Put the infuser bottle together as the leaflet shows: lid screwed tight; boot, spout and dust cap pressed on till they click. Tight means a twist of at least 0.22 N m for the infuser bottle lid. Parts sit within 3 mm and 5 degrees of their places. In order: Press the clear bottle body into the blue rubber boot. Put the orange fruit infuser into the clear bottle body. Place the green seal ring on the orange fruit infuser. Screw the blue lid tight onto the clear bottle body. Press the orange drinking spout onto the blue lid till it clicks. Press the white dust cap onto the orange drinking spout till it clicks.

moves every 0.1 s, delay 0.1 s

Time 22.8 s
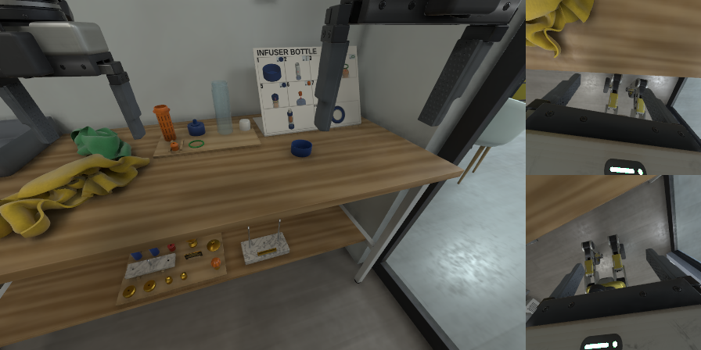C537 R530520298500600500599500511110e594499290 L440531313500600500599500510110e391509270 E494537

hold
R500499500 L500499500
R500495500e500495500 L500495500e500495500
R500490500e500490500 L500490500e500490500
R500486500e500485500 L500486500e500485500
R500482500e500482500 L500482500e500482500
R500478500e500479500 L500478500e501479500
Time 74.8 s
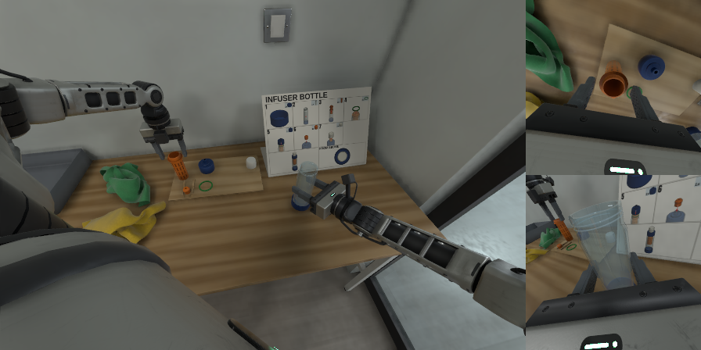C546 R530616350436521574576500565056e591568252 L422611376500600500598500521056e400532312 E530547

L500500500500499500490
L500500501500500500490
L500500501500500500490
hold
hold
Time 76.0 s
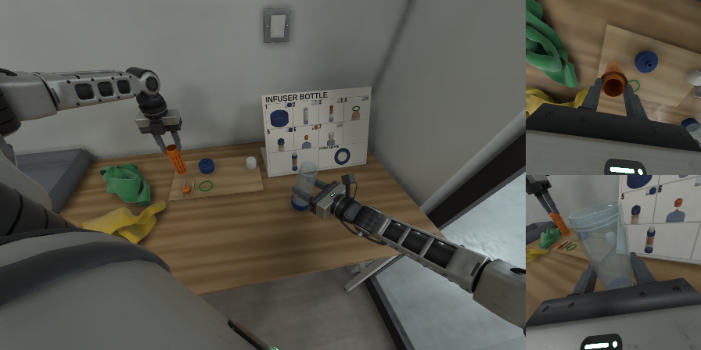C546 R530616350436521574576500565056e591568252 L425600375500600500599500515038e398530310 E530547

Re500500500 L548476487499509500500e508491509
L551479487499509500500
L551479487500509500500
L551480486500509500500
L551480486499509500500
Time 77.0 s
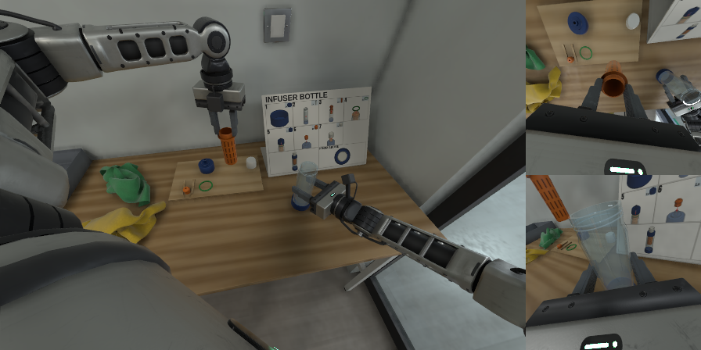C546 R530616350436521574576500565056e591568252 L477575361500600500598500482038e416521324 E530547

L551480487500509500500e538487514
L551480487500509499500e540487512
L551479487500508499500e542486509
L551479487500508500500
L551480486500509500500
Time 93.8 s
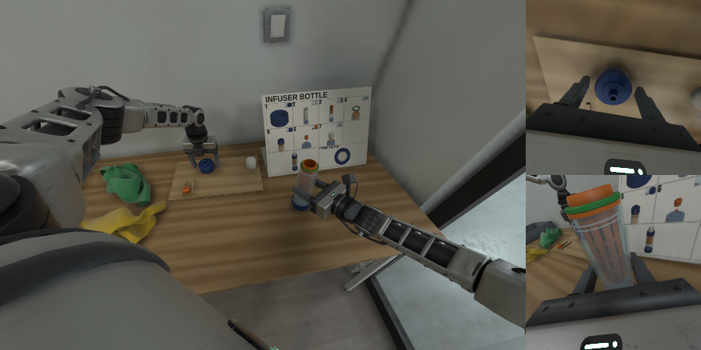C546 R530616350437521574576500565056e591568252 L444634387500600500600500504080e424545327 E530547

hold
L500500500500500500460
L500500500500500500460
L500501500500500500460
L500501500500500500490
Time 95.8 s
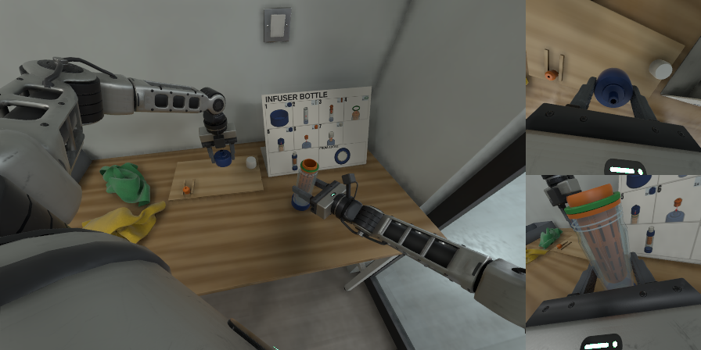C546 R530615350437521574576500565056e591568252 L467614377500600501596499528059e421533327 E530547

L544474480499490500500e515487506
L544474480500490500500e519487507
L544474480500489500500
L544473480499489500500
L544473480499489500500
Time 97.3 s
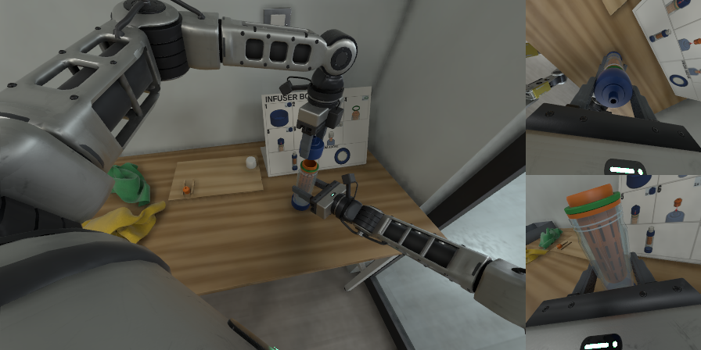C546 R530615350437521574576500565056e591568252 L532581346500600500564500577059e461518333 E530547

L500508500
hold
L500501501
hold
hold
hold
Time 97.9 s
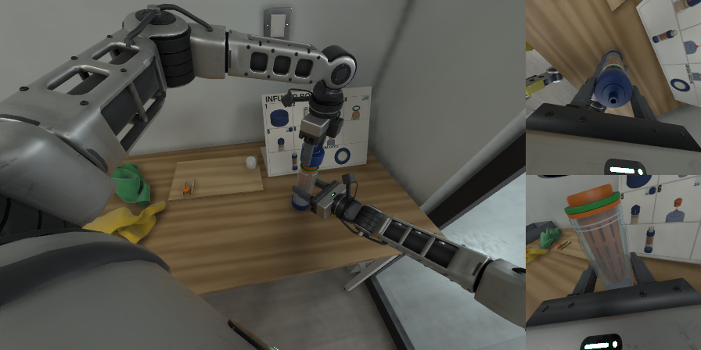C546 R530615350437521574576500565056e591568252 L533585346500600500561500579059e463520333 E530547

L500504500
L500508501
L500510501
L501509501
L500508500e503500500
L500507500
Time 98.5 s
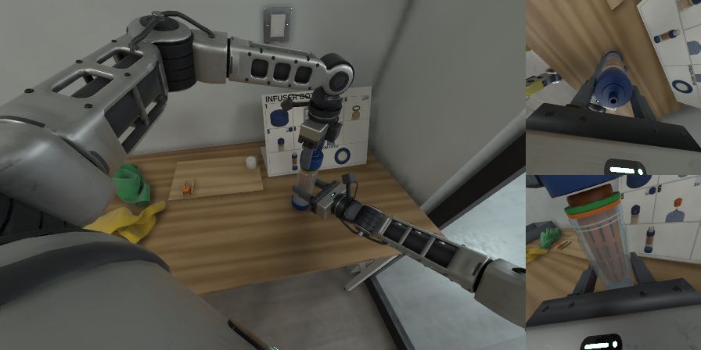C546 R530615350437521574576500565056e591568252 L533589346500600500561500579059e463522333 E530547

L500505500
L499505500
L499504500
L500504500
L501504500
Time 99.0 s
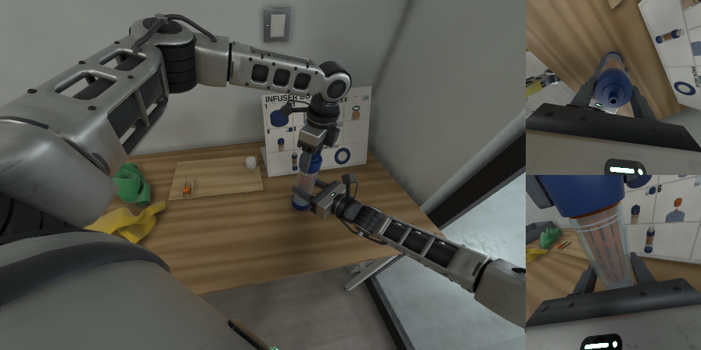C546 R530615350437521574576500565056e591568252 L533592346500600500561500579059e463522333 E530547

L501504500
L500504500
L500503500
L500502501
hold
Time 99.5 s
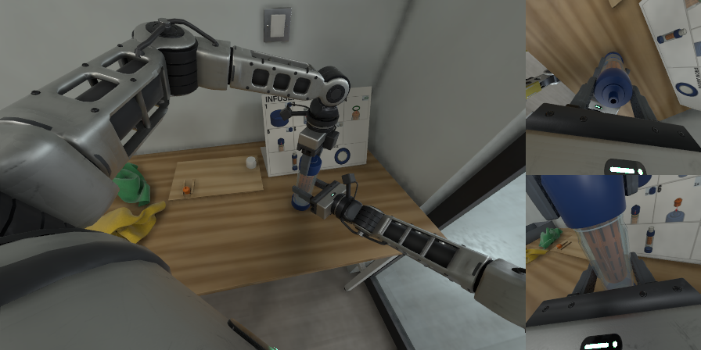C546 R530615350437521574576500565056e591568252 L533594346500600500561500579059e464523333 E530547

hold
L500500500
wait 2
L500501500
L500503500
L500504500
L500505500500503500500
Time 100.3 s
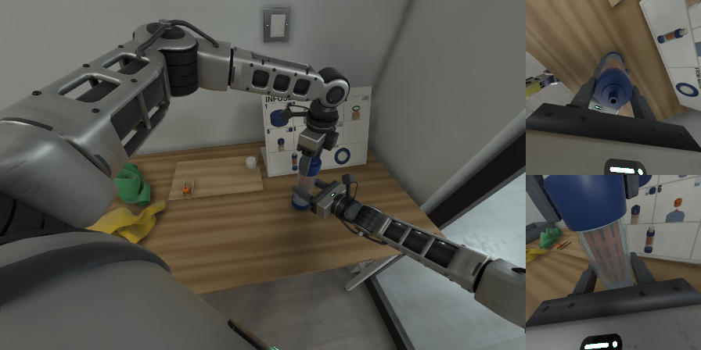C546 R530615350437521574576500565056e591568252 L533594346500600500561500579059e464524333 E530547

L500505501500522500500
L500505501500543500500
L500505501500554500500e499502500
L500505500500556500500
L500505500500556500500
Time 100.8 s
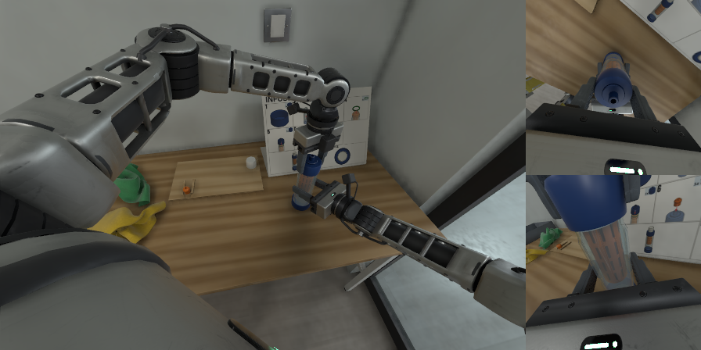C546 R530615350437521574576500565056e591568252 L533594346500600500592500539059e464525334 E530547

L500504500500556500500
L500504501500556500500e499502500
L500504501500556500500e500500500
L500504500500556500500
L500504500500556500500
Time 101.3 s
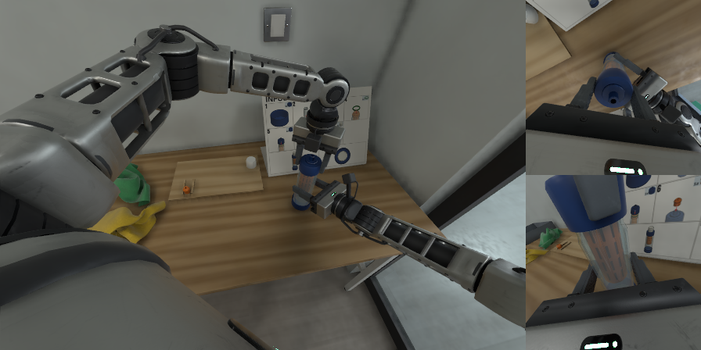C546 R530615350437521574576500565055e591568252 L533594346500600500582500442059e464525334 E530547

L500504500500556500500
L501504500500556501500e502503500
Re499497501 L501503500500556501500e502501500
L500503500499556500500
L500503500499556500500
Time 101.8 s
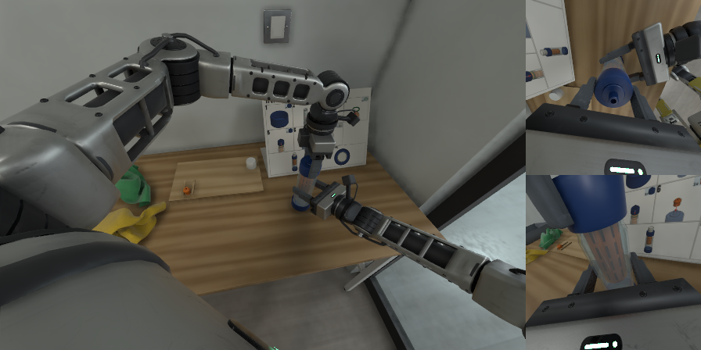C546 R530616350437521574576500565055e591569252 L533595346500600500494500400059e463528334 E530547

L500503500500556500500e501502500
L500503500500556501500
L500503500500557501500
L500503500500557500500e501501500
L500503500500556500500
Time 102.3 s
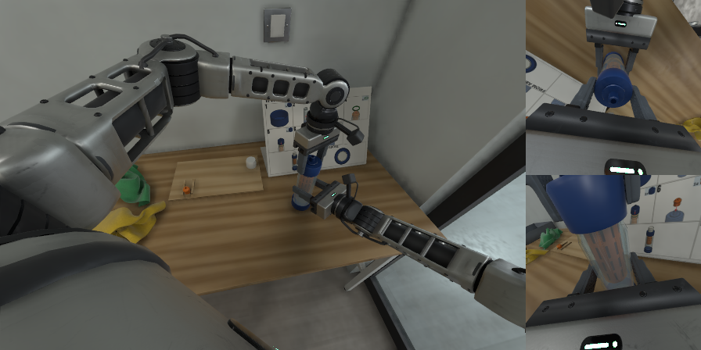C546 R530615350437521574576500565055e591568252 L533595346500600500412500453059e463529334 E530547

L500502500500556501500
L500502500500556501500e502502500
L500502500500556500500
L500502500500556500500
L500502500500556500500e501500500
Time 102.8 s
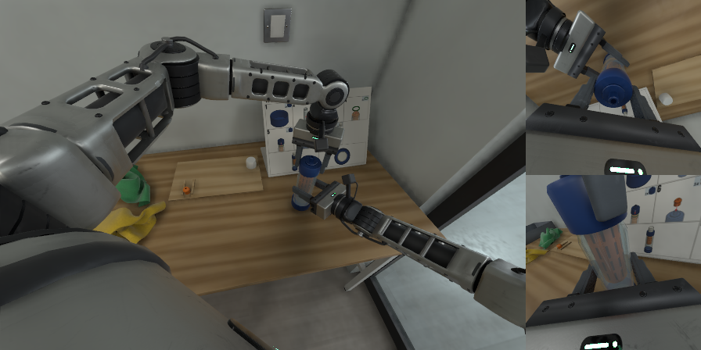C546 R530616350437521574576500565055e591568252 L533595346500600500414500550059e463529334 E530547

L500502500500552500500
L500502500500533500500
hold
hold
hold
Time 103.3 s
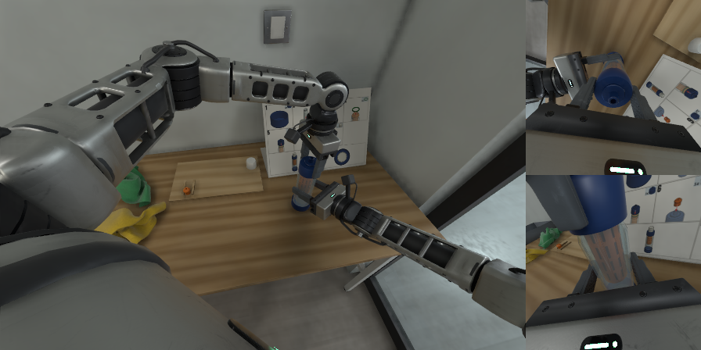C546 R530617350437522574576500565055e591568252 L533596346500600500467500594059e463530334 E530547

L499501500500500500514
L499500500500500500513
hold
L500500500500496500500
L500500500500477500500
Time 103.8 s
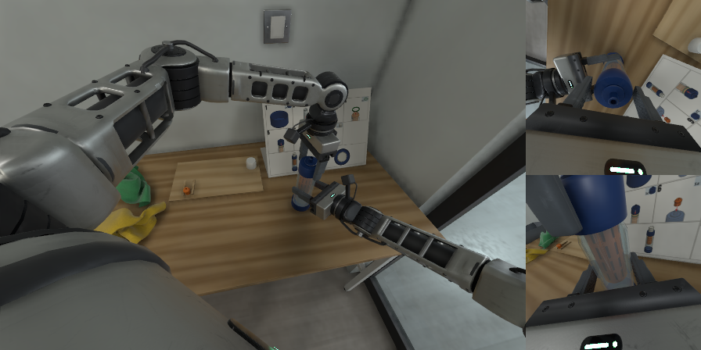C546 R530616350437522574576500565055e591568252 L533596346500600500467500594072e463530334 E530547

Re501500500 L500500500500457500500e500498500
L500500500500447500500
L501500500500446500500
L501500501500446500500e501498499
L500500501500445500500
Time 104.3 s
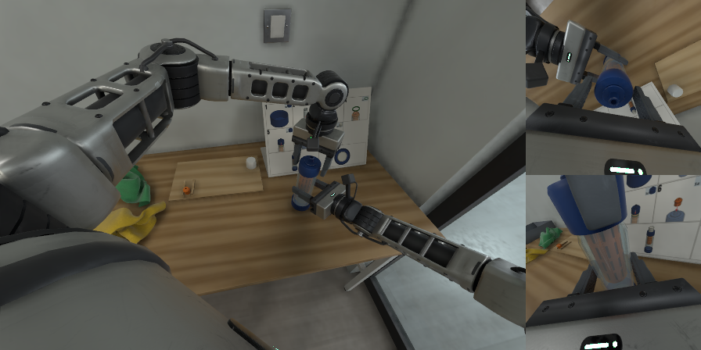C546 R530616350437522574576500565055e591568252 L533595346500600500413500549072e463530334 E530547

L500500500500445500500
L499500500500445500500e500498500
L500500500500445500500
L500500500500445500500
L500501500500446500500e502498500
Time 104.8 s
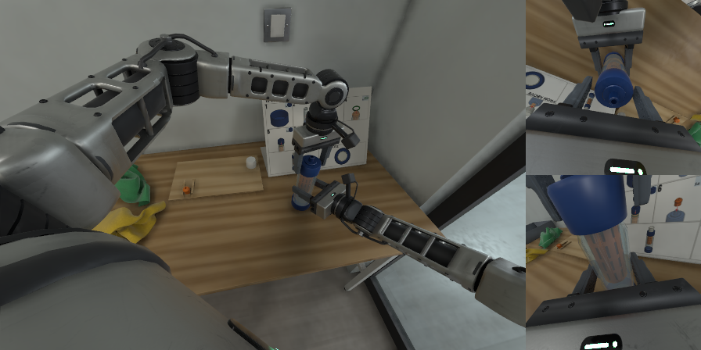C546 R530615350437522574576500565055e591568252 L533595346501600500412501452072e463528334 E530547

L500500500500446500500
L500500500499445500500
L500501500499445500500e502498500
L500500501500445500500
L500499500500445500500
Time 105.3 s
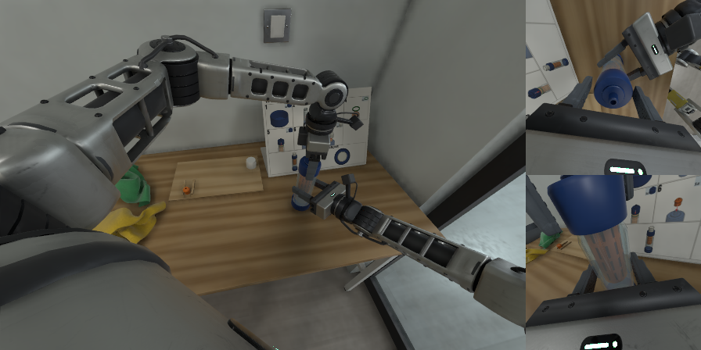C547 R530616350437522574576500565055e591568252 L533596346500600499493500400072e463528334 E530547

L499501500500445500500e501499500
L500500500500445500500
L501500500500446500500e501495499
L500499500500446500500
R500500500 L500500500499445500500
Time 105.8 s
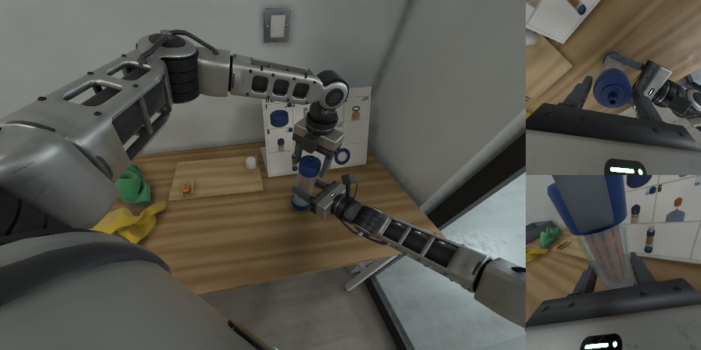C546 R530615350437522574576500565055e592568252 L533595346500600500581500441072e463526334 E530547

L500499500500445500500
L499501500500445500500e500496500
L500500500500449500500
L501500500500468500500
L500501500500488500500
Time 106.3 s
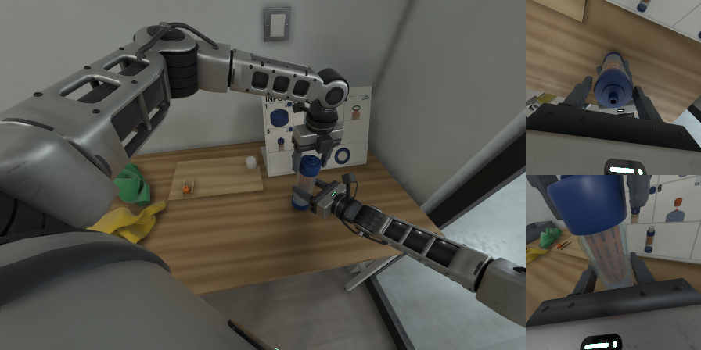C546 R530615350437522574576500565055e591568252 L533595346500600500594500535072e464525333 E530547

hold
L500500500500500500460
L500500500500500500460
L500500500500500500460
hold
hold
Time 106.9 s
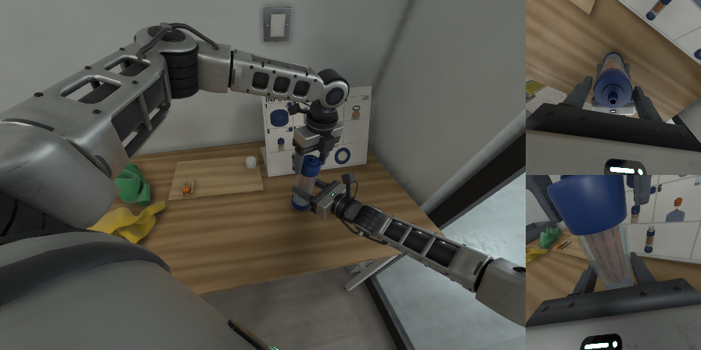C546 R530615350437522574576500565055e592568252 L533595346500600500589500545072e464525333 E530547

hold
L500500500500500500460
L500500500500500500490
L500500500500500500490
L500502500500500500490
L500503500500504500500
L500504500500522500500
L500504500500542500500
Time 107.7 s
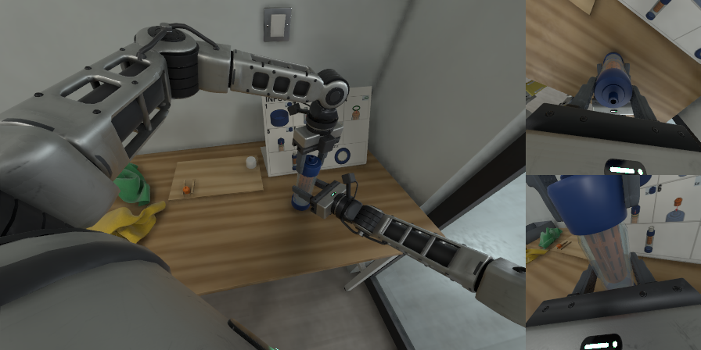C546 R530615350437522574576500565055e592568252 L533595346500600500590500543059e464525333 E530547

L500504500500552500500e499501500
L500503500500554500500
L500503500500554500500
L500503500500554500500
L500503500500554500500e500501500
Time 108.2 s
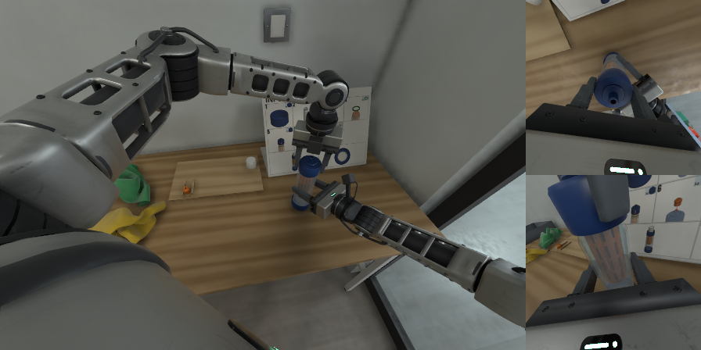C546 R530616350437522574576500565055e591568252 L533595346500600500591500458059e463526334 E530547

L500503500500554500500
L501503500500554500500
L500503500500554500500
L500503500500554500500e499502500
L500502500500554500500
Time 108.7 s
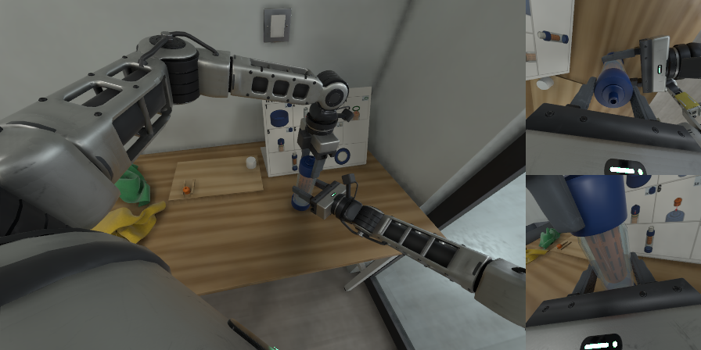C546 R530616350437522574576500565055e591568252 L533595346500600500516500401059e463528334 E530547

L501502500500554500500
L500502500500554500500e500502500
L500502500500554500500
L500502500500554500500
L500502500500554500500e501501500
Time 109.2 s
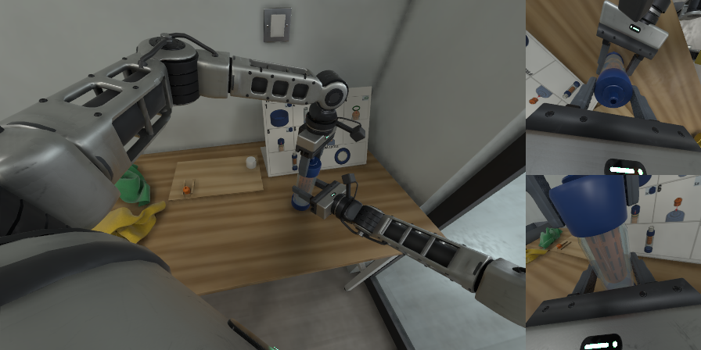C546 R530615350437522574576500565055e591568252 L533595346500600500427500432059e463528334 E530547

L500502500500554500500
L500502500500554500500
L500502500500553500500
L500501500500547500500e501501500
L500501500500541500500
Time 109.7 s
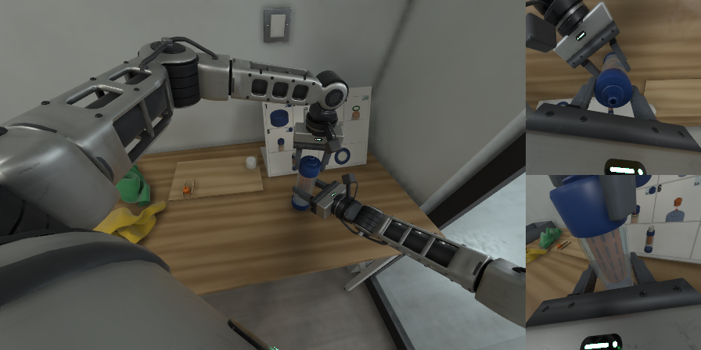C546 R530615350437522574576500565055e591568252 L533596346500600500402500522059e463529334 E530547

L500501500500533500500
L500501500500525500500
L500501500500514500500
hold
L500501499500503500500
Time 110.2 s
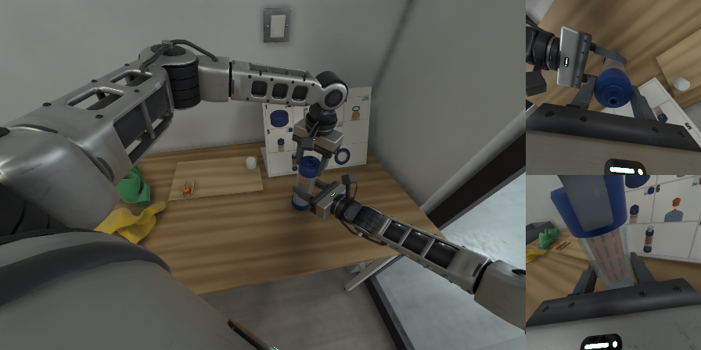C546 R530616350438522575577500564055e591569251 L533596346500600500426500567059e463530334 E530547

hold
hold
L500501500500501500500
L500500500500499500517
hold
hold
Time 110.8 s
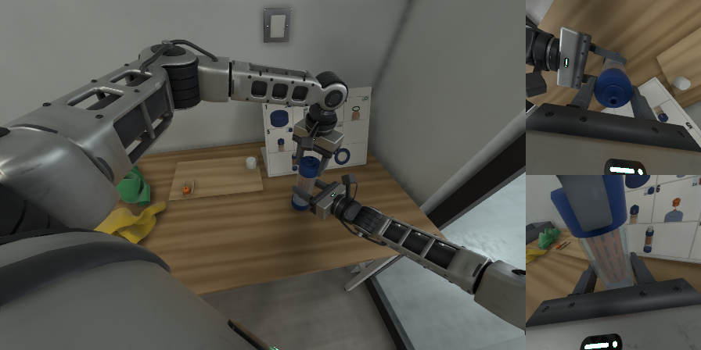C546 R530616350437522575577500564055e591568252 L533596346500600500426500567061e463530334 E530547

L500500500
L500498500500499500500e500496499
L500486500500493500500e501490500
L500471500500487500500e499485500
L499459501500480500500e495480499
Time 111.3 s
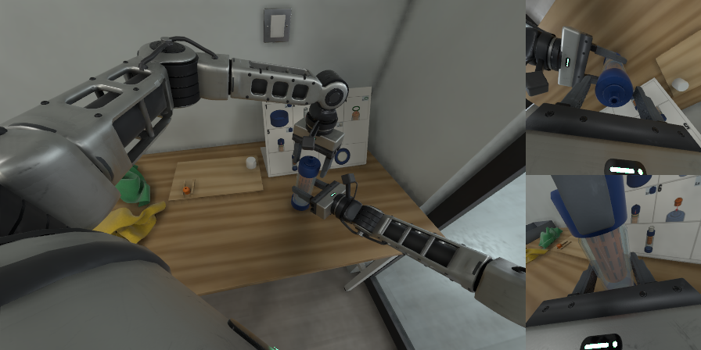C547 R530616350437522574576500565055e591568252 L533594346500600500423500564076e463528334 E530547

L496455501500476500500e494476498
L487465501500474500500
L477479502500474500500
L465497504500473500500
L457510505500474500470
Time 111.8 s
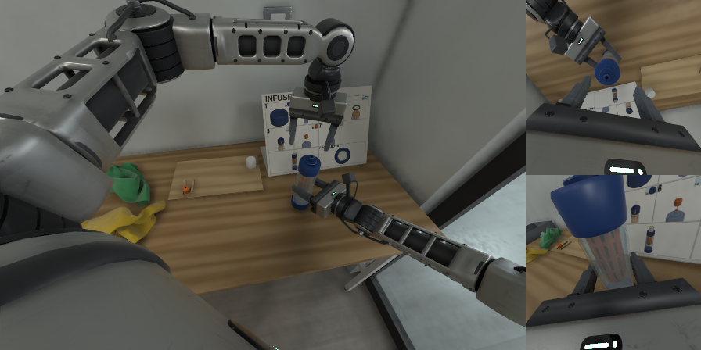C546 R530615350437522574576500565055e592567252 L528575347501600500404501527076e456518333 E530547

L453519505500474500500
L451522505499474500500
L450522505499474500500e455506491
L450522505500474501500
L451522505500474501500
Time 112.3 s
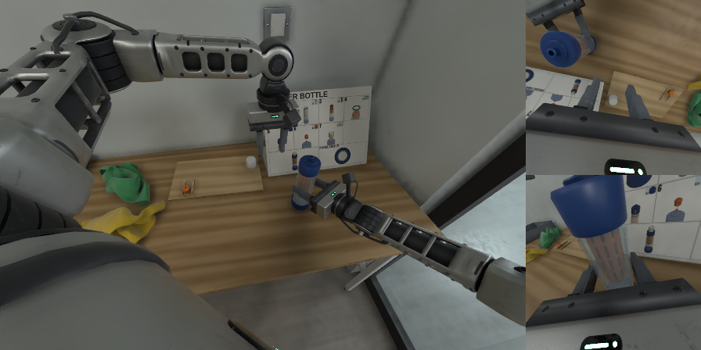C547 R530615350437522574576500565055e592568252 L503584349501600500402501478046e433522331 E530547

L450523505500475500500
L450522506500475500500
L450522505500474500500
L451522505500474500500
L451522506500475500500
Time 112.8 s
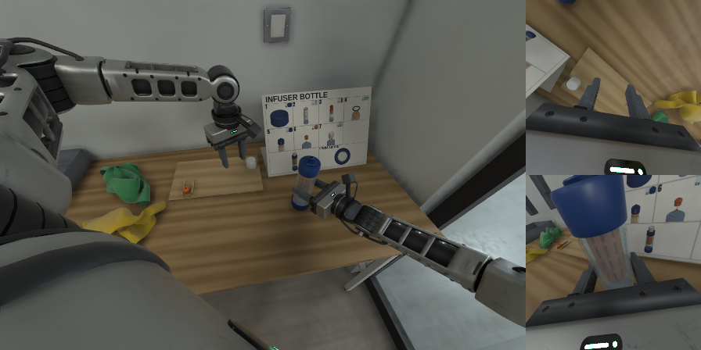C546 R530616350437522574576500565055e591568252 L477596352501600501424501435046e412528322 E530547

L451522506500475501500
L450521506500474501500
L450522505500474500500
L450522505500474500500
L452523505500474500500
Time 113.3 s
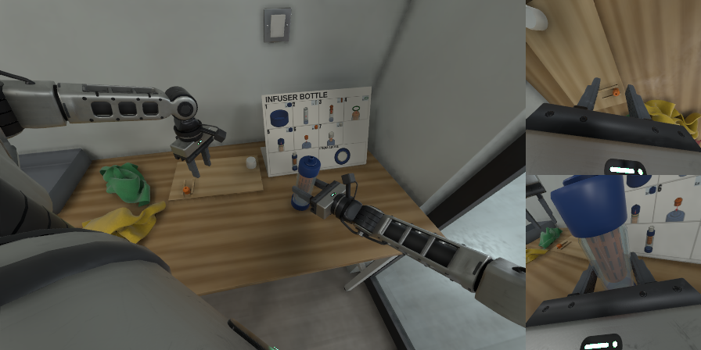C546 R530616350437522574576500565055e591568252 L450608355500600501462501408046e398532310 E530547

L457525505500475500500
L471530503500477500500
L486532502500480500500
L496527501500486500500
L499517500500491500500
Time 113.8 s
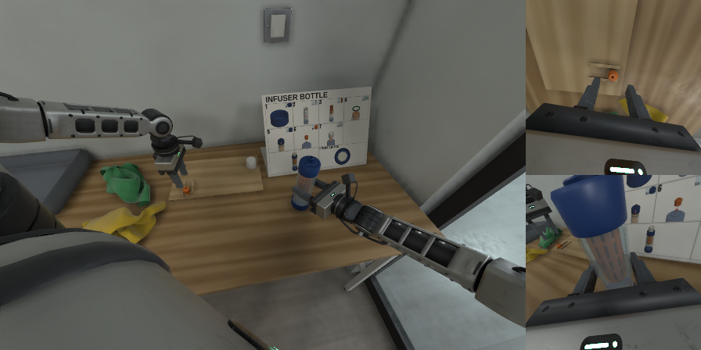C546 R530616350437522574576500565055e591568252 L432622357500600500505500400046e394533306 E530547

L500508499
hold
hold
hold
L500508501
L500516501e506501508
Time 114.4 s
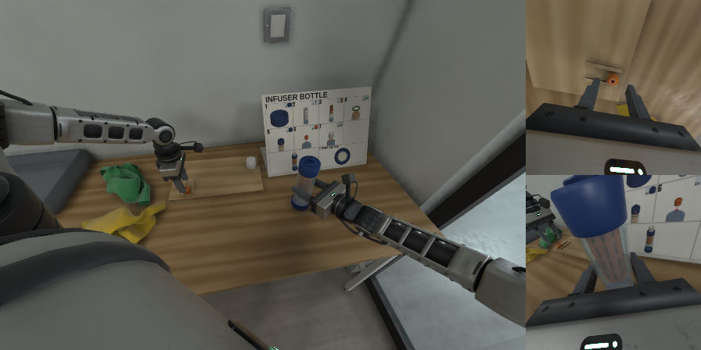C546 R530616350437522574576500565055e591568252 L431627357500600500513500401046e396534307 E530547

L500518500
L500513501
L500508499
L500503500
hold
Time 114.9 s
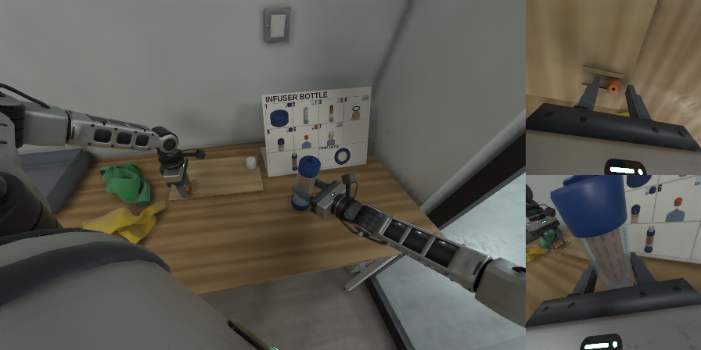C546 R530616350437522574576500565055e591568252 L431634358500600500513500401046e399535310 E530547

hold
L500500500500500501460
L500500500500500501460
L500500500500500500460
L500500500500500500490
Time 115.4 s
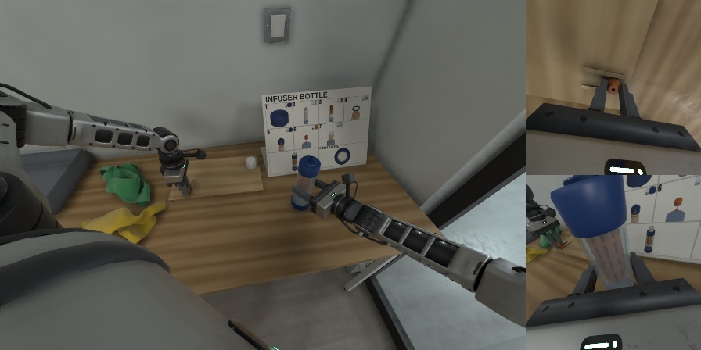C546 R530616350437522574576500565055e591568252 L431634358499600500513500401022e399535311 E530547

L500500500500500500490
L500500500500500500490
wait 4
L504485499500498500500
L511471499500495500500
L527467498500493500500
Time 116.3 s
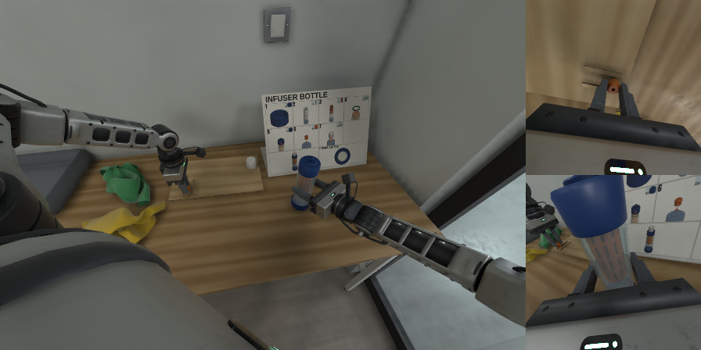C547 R530616350437522574576500565055e591568252 L432630357500600500515501401022e398535310 E530547

L542470495499493500500
L549471495499493500500
L550471495500493500500
L550471495500493500500e518492519
L550471495500493500500
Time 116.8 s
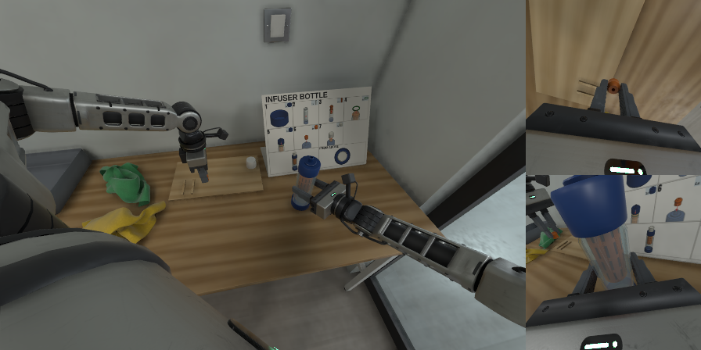C546 R530616350437522574576500565055e591568252 L455614355500600500528500404022e401533313 E530547

L549471494500492500500
L549472494499492500500
L549471495499493499500
L550471495500493499500
L549471494500493500500e537486518
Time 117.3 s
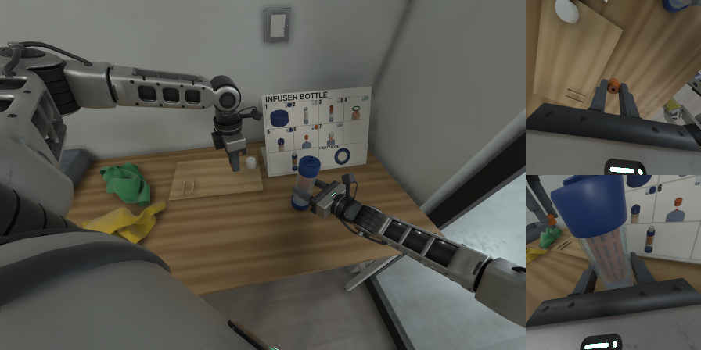C546 R530616350437522574576500565055e591568252 L482598352500600500541500409022e415529324 E530547

L549471495500492500500
L550471495500492500500
L550471495500493500500
L549471495500493499500
L549471495500493499500
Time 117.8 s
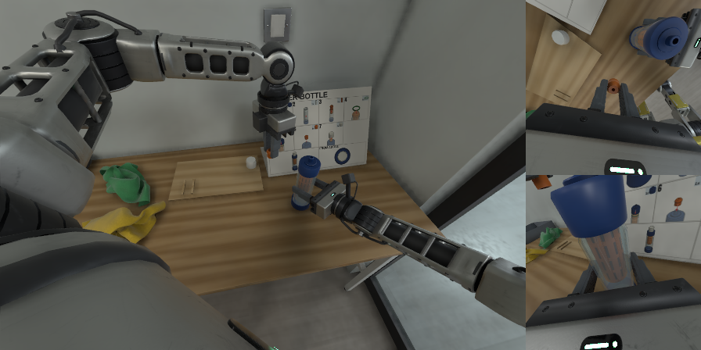C546 R530615350437522574576500565055e591568252 L508583349500600499553500415022e436522332 E530547

L549471495500493500500e547484502
L548475495501493500500
L538494496501492500500
L526513497500492499500
L512521499500494499500
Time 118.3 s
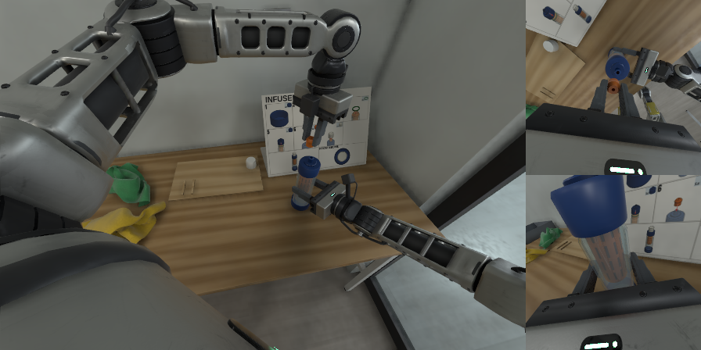C546 R530616350437522574576500565055e591568252 L531574347499600500565500424022e459516333 E530547

L503517500
L500509500
hold
hold
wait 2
L499504500
